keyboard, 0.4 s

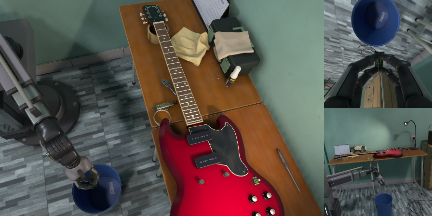R -226 990 145, 25 92 -31, 78 0 63, 0, tips 18 -5 148, 18 10 148, -18 8 147, -18 -7 147. Camera 1479, 6 89 44, 100 -7 0

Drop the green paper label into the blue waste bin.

> f40
